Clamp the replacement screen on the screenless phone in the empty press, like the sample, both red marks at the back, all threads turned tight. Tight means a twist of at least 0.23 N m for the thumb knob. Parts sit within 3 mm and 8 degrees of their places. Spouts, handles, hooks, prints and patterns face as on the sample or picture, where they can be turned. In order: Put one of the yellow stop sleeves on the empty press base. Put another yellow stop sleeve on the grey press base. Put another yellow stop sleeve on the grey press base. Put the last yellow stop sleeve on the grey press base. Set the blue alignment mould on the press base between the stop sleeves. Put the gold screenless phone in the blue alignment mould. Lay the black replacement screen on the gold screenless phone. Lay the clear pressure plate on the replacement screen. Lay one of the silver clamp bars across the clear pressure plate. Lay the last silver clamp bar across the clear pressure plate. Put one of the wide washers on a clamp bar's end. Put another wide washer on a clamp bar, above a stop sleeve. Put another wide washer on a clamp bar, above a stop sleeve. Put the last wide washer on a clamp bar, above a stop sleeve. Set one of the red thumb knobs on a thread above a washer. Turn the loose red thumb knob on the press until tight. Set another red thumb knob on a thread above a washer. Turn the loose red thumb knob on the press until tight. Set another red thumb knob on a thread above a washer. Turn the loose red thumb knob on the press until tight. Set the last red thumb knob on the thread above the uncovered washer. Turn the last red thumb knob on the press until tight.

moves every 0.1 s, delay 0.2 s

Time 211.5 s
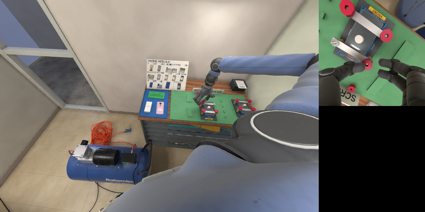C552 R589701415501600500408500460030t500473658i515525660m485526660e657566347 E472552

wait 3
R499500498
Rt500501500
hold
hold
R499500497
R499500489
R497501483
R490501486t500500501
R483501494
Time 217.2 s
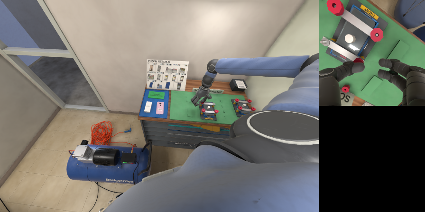C552 R583702415501600500408501460031t500472658i515525660m485526660e654570350 E472552

R518501492
R510501482t500496503
R499501479t500495503
R488502484t500496503
R482503493
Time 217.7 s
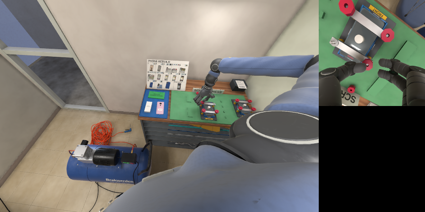C552 R589702413501600500409501460029t500474658i515525660m485526660e658567346 E472552

R481503505
R488503514t500500502
R500503517t500501502
R511502513
R515502501
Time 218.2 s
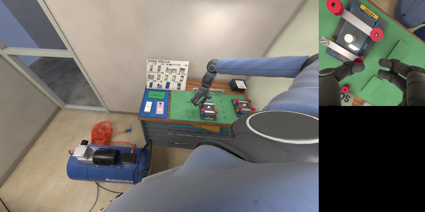C552 R583702415501600500408501460030t500473659i515525660m485526660e654570350 E472552

R515502492
R510501490t500495503
hold
R501502497t500495502
Rt500495502
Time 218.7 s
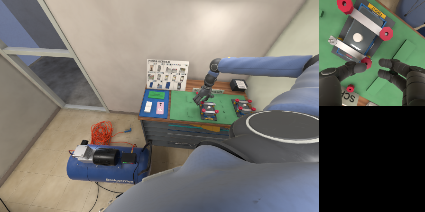C552 R589702416501600500409501459028t500475658i515525660m485526660e657568347 E472552

R500498499500500500500
R502496498t500495503
R504496498t500496502
R508497500
R510498502i500501500
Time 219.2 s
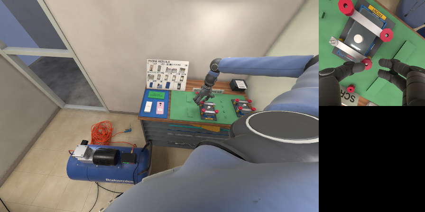C552 R590702415501600500409501459032t500471660i515525660m485526660e657567346 E472552

R509501503t500502499
R506504502t500503498
R502508500
R500509499
R500505499
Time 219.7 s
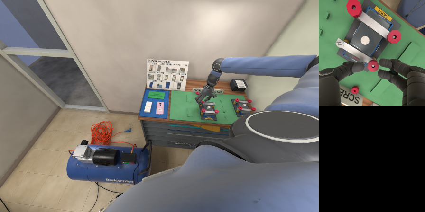C552 R594703417501600500409501459032t500471659i515526660m485526660e657568346 E472552

R500501498
hold
hold
R499499498500510500500m500500501
R498498497500517500500t500504500i500496500
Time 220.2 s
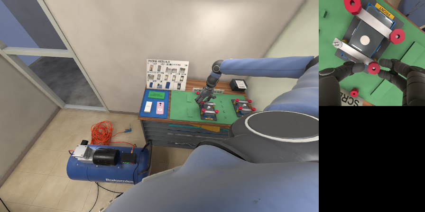C552 R594705417501600500409501459031t500472659i515526660m485526660e657568346 E472552

R498498497500513500500t500507500i500493500
Rt500502499i500498499m500498499
Rt500502498i500498499m500495498
Rt500504497i500497498m500493497
Rt500504498i500497499m500494498
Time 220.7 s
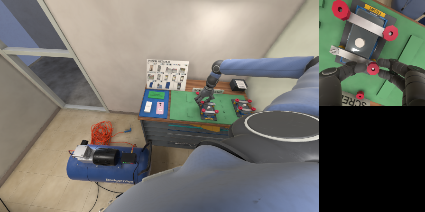C552 R593705416501600500403501475025t500476658i515522660m485526660e657568346 E472552

R500498499t500501500i500499500m500497499
Rm500497500
Rt500501500
Rt500502500i500499500m500496499
Rm500495498
R500498499500503500500
R499498499500518501500t500503498i500498499
R498498499501535501500t500504498i500497499m500493497
